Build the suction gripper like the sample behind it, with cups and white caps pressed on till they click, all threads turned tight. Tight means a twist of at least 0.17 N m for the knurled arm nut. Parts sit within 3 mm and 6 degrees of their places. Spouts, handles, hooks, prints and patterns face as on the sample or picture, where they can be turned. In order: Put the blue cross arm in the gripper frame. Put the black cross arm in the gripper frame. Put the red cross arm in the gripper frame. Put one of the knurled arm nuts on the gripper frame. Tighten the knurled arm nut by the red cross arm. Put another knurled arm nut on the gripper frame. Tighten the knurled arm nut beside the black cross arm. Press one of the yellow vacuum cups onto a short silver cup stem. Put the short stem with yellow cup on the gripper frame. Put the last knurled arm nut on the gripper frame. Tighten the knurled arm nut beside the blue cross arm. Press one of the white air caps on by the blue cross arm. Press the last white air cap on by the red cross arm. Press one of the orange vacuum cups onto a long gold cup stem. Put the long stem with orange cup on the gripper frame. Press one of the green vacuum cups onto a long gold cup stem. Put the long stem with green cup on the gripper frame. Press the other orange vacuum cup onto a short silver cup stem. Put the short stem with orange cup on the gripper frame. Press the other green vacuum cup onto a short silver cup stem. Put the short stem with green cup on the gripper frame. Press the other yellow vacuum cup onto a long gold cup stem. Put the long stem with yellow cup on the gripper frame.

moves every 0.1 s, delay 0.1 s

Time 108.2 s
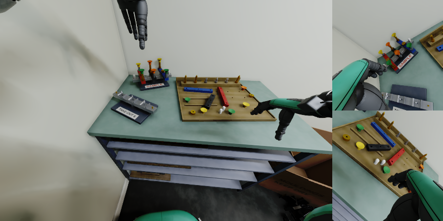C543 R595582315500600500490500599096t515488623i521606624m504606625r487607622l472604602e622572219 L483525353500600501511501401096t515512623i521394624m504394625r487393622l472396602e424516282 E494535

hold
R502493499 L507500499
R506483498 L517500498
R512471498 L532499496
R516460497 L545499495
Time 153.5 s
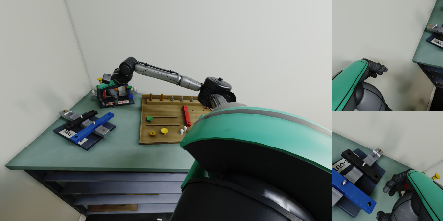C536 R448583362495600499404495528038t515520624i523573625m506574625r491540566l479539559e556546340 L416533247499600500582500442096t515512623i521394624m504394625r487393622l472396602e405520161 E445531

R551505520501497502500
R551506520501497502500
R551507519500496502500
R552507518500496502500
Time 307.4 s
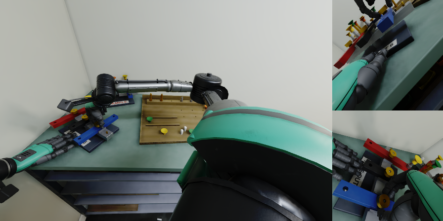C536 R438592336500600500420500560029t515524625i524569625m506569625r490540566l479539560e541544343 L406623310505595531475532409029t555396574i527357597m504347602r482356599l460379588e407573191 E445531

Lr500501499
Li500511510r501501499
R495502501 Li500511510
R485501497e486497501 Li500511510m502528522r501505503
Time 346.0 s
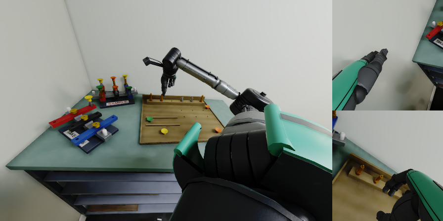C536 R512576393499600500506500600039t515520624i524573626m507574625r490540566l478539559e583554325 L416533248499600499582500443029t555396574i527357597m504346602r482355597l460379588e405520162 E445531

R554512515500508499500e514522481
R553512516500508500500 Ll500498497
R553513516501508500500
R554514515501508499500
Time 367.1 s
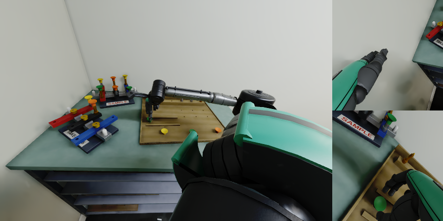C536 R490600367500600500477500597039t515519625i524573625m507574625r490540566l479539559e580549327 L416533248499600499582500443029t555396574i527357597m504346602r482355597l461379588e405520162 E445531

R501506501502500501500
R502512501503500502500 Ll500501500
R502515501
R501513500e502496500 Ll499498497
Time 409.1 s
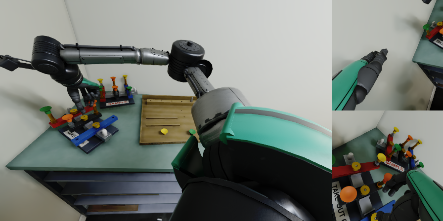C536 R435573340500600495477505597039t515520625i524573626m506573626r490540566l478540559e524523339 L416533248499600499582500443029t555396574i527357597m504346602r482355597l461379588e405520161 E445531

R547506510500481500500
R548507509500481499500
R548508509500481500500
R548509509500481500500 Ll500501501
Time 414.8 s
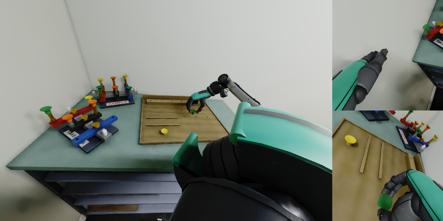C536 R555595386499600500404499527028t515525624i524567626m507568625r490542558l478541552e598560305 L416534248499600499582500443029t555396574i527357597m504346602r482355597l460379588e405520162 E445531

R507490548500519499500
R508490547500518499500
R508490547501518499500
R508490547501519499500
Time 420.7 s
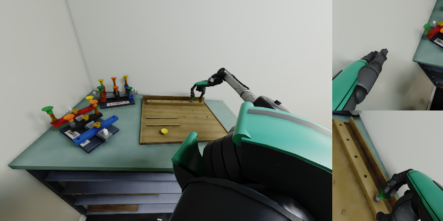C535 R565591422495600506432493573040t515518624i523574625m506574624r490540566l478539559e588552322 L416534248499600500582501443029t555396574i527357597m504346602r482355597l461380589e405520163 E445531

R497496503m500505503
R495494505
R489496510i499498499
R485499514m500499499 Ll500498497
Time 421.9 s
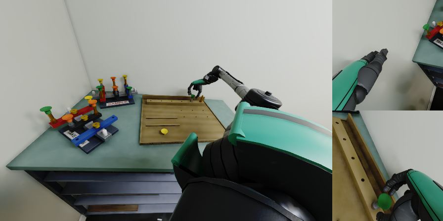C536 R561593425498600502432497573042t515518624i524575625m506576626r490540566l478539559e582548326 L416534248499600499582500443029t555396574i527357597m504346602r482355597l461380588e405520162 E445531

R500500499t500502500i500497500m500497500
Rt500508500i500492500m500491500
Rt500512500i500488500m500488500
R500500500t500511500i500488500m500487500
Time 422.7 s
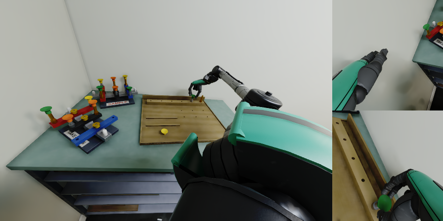C536 R561593425498600502432497573029t515523624i524567626m506568625r490540565l479539559e583548325 L416534248499600499582500443029t555396574i527357597m504346602r482355597l461379588e405520162 E445531

Ri499496499m500495499r500500497
Rr500500497l501501498
Ri499495499l501501498
R500498500r500500497l500501498
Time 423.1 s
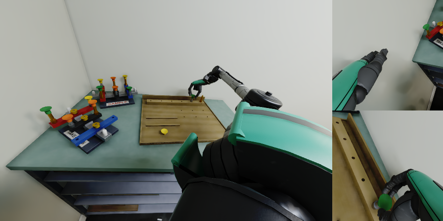C536 R561593425498600502432497573028t515525624i524567625m506568626r490540561l479540556e583548325 L416534248499600499582500443029t555396574i527357597m504346602r482355597l461379588e405520161 E445531

R500488500
R497478498r500501497l500500498
R483477486
R468482473r500501498l500501498e518510483
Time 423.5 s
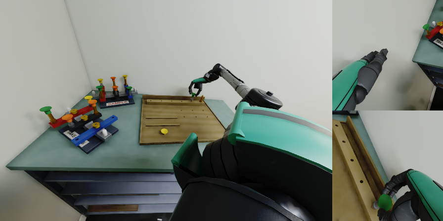C536 R560587424498600502432497573028t515525624i523567625m506568626r490541559l479540554e584548324 L416534248499600499582500443029t555396574i527357597m504346602r482355597l461379588e405520161 E445531

R459487465e519513480
R455490464e515509483
R455492463499499500500i500496499r500501499l500501499e511505487
R455493463e508503490
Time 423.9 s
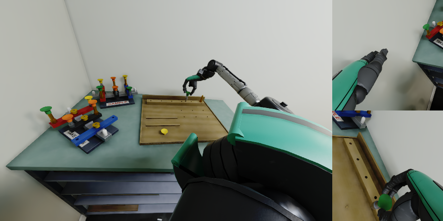C536 R543582411499600502432497573028t515525624i523567625m506568626r490541557l478541552e591552316 L416534248499600499582500443029t555396574i527357597m504346602r482355597l461379588e405520162 E445531

R455493463e506503492
R455493463r499501499e503501496 Ll500501501
R455494463499500500500e501500499 Ll499498497
R456494464e498498503
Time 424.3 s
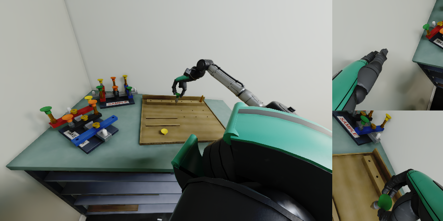C536 R524579395499600502431498573028t515525624i524567625m506568626r490542556l478542551e593553314 L416534248499600499582500443029t555396574i527357597m504346602r482355597l461380589e405520162 E445531

R456494464e496495506 Ll499497496
R456493464e494495508
R456494463e490494512
R456494463499500500500e488491515
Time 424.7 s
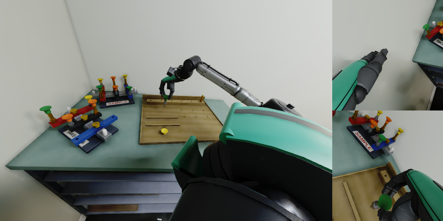C536 R506577380499600502432498573028t515525624i524567625m506568626r489543556l478542551e591551317 L416533248499600499582500443029t555396574i527357597m504346602r482355597l460380589e405520161 E445531

R456495463e483491518
R455494464
R456494465
R457496464
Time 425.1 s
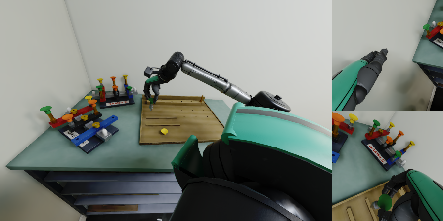C536 R487574365499600501431499573028t515525624i524567625m506568626r489543556l478542551e583546326 L416534248499600499582500443029t555396574i527357597m504346602r482355597l460380589e405520162 E445531

R456495464499500500500
R456495464
R456496464
R456496464500500499500
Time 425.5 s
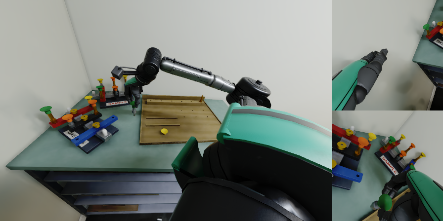C536 R468573350500600500431500573028t515525624i524567625m506568626r489543556l478542551e568539335 L416534248499600499582501443029t555396574i527357597m504346602r482355597l460380589e405520162 E445531

R456497464e450480517
R456497464e448479513 Le501498498
R456498464e447480508 Le499502500
R456499464e444484504
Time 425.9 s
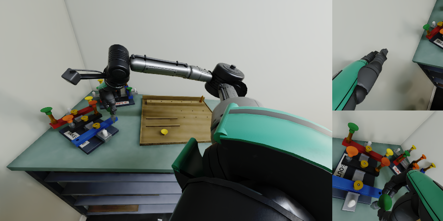C536 R449572334501600500432500573028t515525624i524567625m506568626r489543556l478542551e545531341 L416534248499600499582501443029t555396574i527357597m504346602r482355597l460380588e405520161 E445531

R456499465e444485499
R458502466
R467505472
R477507481
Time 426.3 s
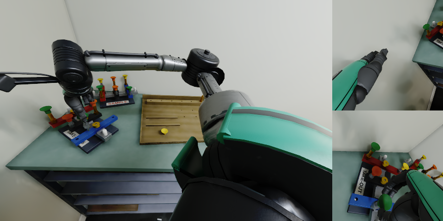C536 R432572319501600500431500573028t515525624i524567625m506568626r489543556l478542551e524526339 L417533248499600499582500443029t555396574i527357597m504346602r482355597l460380588e405520162 E445531

R489506491
hold
hold
R501499500 Ll500498497
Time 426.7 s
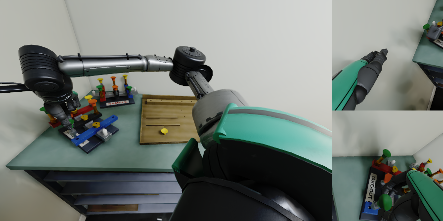C536 R427574316500600500431500573028t515525624i524567625m506568626r489543556l478542551e520526339 L416533248499600499582500443029t555396574i527357597m504346602r482355597l460379588e405520162 E445531

hold
hold
hold
R500501500500500499500
R500503501
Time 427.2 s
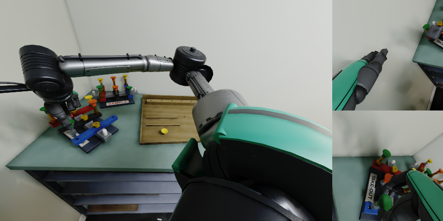C536 R427574316501600500431500573028t515525624i524567625m506568626r489543556l478542551e520526339 L416533248499600499582500443029t555396574i527357597m504346602r482355597l461380588e405520162 E445531

R500505501
R500506501
R501506500
R501505500
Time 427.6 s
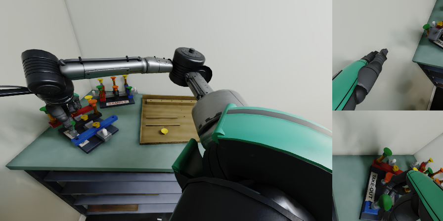C536 R427577316501600500431501573028t515525624i524567625m506568626r489543556l478542551e520527339 L416533248499600499582500443029t555396574i527357597m504346602r482355597l461380588e405520162 E445531

R500505500
R500505499
R500505499m499494498
R500506500
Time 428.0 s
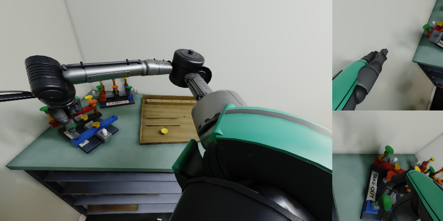C536 R427579316501600500431501573028t515525624i524567625m506568626r489543556l478542551e520528339 L416533248499600499582500443029t555396574i527357597m504346602r482355597l461380588e405520162 E445531

R500506500
R501506500
R501505500
R500503500
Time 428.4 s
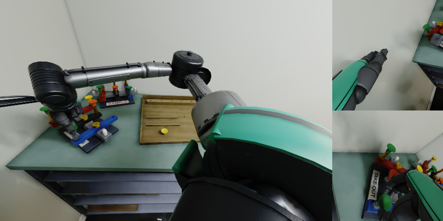C536 R427582316501600500431501573027t515525624i524567625m506567625r489543556l478542551e520529339 L416533248499600499582500443029t555396574i527357597m504346602r482355597l461379588e405520162 E445531

R500501500
hold
hold
Rt500508499
R500498500t500503500i500499500m500498500
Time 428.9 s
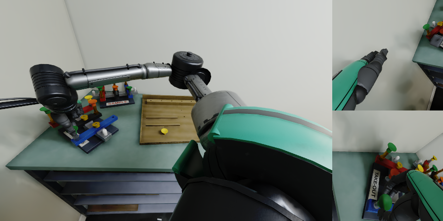C536 R427582316501600500431501573028t515525624i524567625m506567625r489543556l478542551e520530339 L416533248499600499582500443029t555396574i527357597m504346602r482355597l461379588e405520162 E445531

Rt500500499i500501500m500501500e499497499
Rt500499500
Rt500499500i500502500m500502500
Rt500498500i500502500m500502500
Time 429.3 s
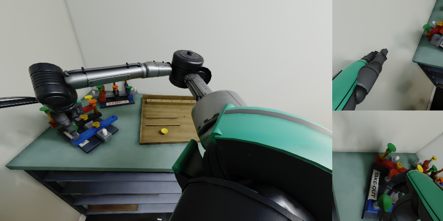C536 R427582316501600500431501573031t515523624i524568625m506569626r489543556l478542551e520529339 L417533247499600499582500443029t555396574i527357597m504346602r482355597l461379588e405520162 E445531

Rt500497500i500504500m500504500
Ri500504500m500505500r500500501l500500501
Rr500500503l500498503 Ll500501501
R501499500m500501500r500499504l501497505 Ll499498497
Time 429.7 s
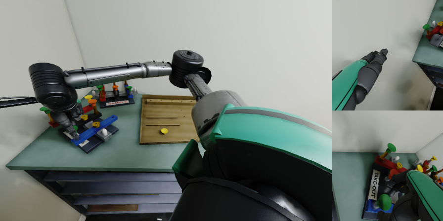C536 R427582316501600500431501573038t515520624i524573625m506574626r490542557l478542552e520529339 L417533247499600499582500443029t555396574i527357597m504346602r482355597l461379588e405520162 E445531

R502492501r500498507l501498504
R505485504500498500500m501499499r500499504
R518489515500495500500r500501503l500500502
R532499526499491500500r500500502
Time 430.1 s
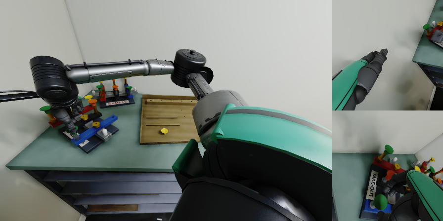C536 R431578319501600500429501570038t515520624i524573625m506573625r490541563l478540557e525529340 L417533248499600500582500443029t555396574i527357597m504346602r482355597l460379588e405520162 E445531

R542506530499489500500l500500502e560512505 Ll500498497
R545508529500489500500r500500502e565513500
R546508525500489500500r500500502l501500501
R546510522500489500500l501500501
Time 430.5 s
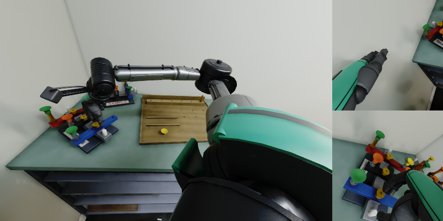C536 R448581331501600500419501558038t515520624i524573625m507573625r490541565l478540558e551535340 L416533248499600499582500443029t555396574i527357597m504346602r482355597l461380588e405520162 E445531

R547510520499488500500r500499501
R548510518499488500500
R549510517500489500500
R549511515500489500500
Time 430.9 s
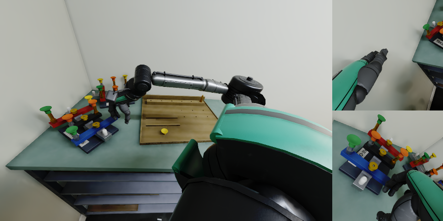C536 R469585339501600500410500544038t515520624i524573625m507573625r490540566l479540559e575543331 L416533248499600499582500443029t555396574i527357597m504346602r482355597l461380588e405520162 E445531

R550512513500489500500
R550512512500489500500e541518459
R550513510500488500500e536518458
R549514508500488500500e531515458
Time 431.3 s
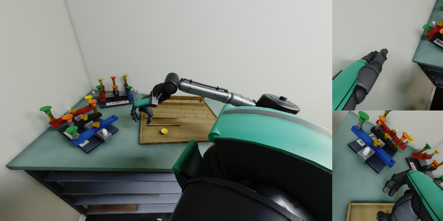C536 R490591344500600500404500529038t515520624i524573625m507573625r490540566l479540559e593551314 L416533248499600499582500443029t555396574i527357597m504346602r482355597l461380588e405520162 E445531

R549515507500489500500e524512460
R546517505499489500500e520511463
R535517503500491500500
R523515502500493499500
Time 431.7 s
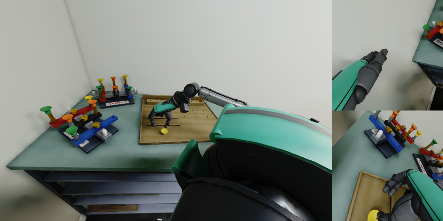C536 R508598347499600500401499515038t515520624i524573625m507573625r490540566l479540559e602555299 L416534248499600499582500443029t555396574i527357597m504346602r482355597l461380588e405520162 E445531

R511509501
hold
R500500500500500500500
R500500500
hold
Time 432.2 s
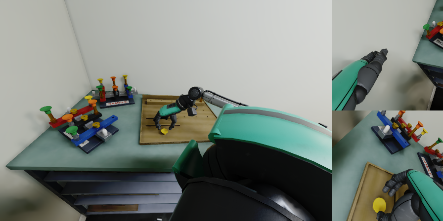C536 R511600347500600500401500511038t515520624i524573625m507573625r490540566l479540559e603555297 L416534248499600499582500443029t555396574i527357597m504346602r482355597l461379588e405520162 E445531

R500501500
R502506501500500502500
R503511501501500503500
R503514501
R501513500500500501500
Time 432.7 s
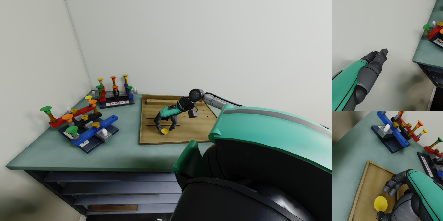C536 R512603347497600501401497511038t515520624i524573625m507573625r490540566l479540559e603556295 L416534248499600499582500443029t555396574i527357597m504346602r482355597l461379588e405520162 E445531

R500508500
hold
hold
hold
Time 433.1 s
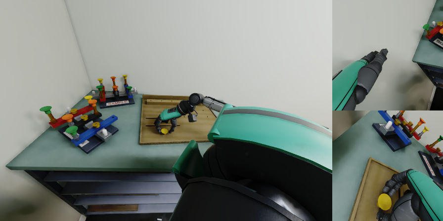C536 R512606347497600500401497511038t515520624i524573625m507573625r490540566l479540559e603556295 L416534248499600499582500443029t555396574i527357597m504346602r482355597l461379588e405520162 E445531

Rt500506500i500495500m500495500 Ll500501501
Rt500511500i500489500m500489500 Ll500498497
Rt500512500i500488500m500489500
Rt500503500i500491500m500498500
Rt501505498i499501499r500500499
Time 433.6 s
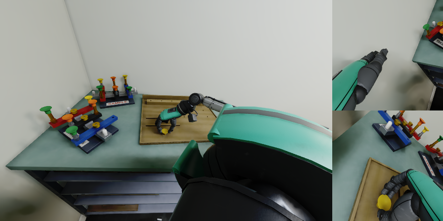C536 R512606347497600500401497511028t514523625i525566626m507567626r490540566l479540559e603556295 L416534248499600499582500443029t555396574i527357597m504346602r482355597l461380588e405520162 E445531

Rt502509497i498500498m499499498r500500497l500500497
Ll499498497
Rt501510498i499494499m500494498r500500497
Rr500500497l501501498
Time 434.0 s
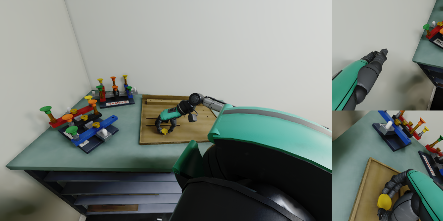C536 R512606347497600500401497511028t515526624i523568625m506569625r490540563l478540556e603556295 L416534248499600499582500443029t555396574i527357597m504346602r482355597l461380588e405520162 E445531

hold
Rr500500497l501501498
R501495501
R503487503500502500500m499495499r500501497l500500498e500503498
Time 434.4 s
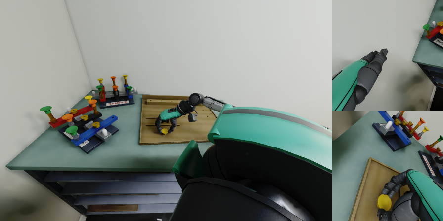C536 R512606347497600500401497511028t515525624i524567626m507568625r490540560l479541554e603556295 L416534248499600499582500443029t555396574i527357597m504346602r482355597l461380588e405520162 E445531

R511483512500505500500e500503497
R522483526500510500500e501501496
R530485536500513499500e501501497
R533487540500515499500t500510499r500501499l500501499
